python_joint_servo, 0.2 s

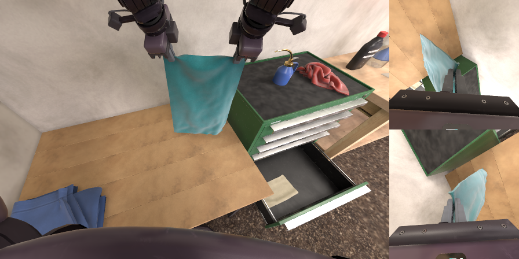R joints 137 24 -112 92 -69 15 68, 594 -76 1228, 52 8 -85, -85 -1 -53, 4. L joints 135 34 -109 96 -72 12 62, 591 127 1226, 52 -10 -85, 85 0 53, 4. Torso joints 747. Base. Head 6 52. Camera 132 8 1452, 61 6 -79, 10 -100 0
right.servo_j([2.389, 0.417, -1.955, 1.609, -1.212, 0.257, 1.192])
right.gripper.move(0.004)
left.servo_j([2.352, 0.594, -1.903, 1.676, -1.258, 0.210, 1.085])
left.gripper.move(0.004)
torso.move(0.747)
base.move(0.000, 0.000, 0.000)
head.move(0.098, 0.900)

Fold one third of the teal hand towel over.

right.servo_j([2.390, 0.417, -1.955, 1.611, -1.211, 0.255, 1.192])
right.gripper.move(0.002)
left.servo_j([2.353, 0.595, -1.902, 1.678, -1.257, 0.208, 1.087])
left.gripper.move(0.000)
head.move(0.100, 0.900)
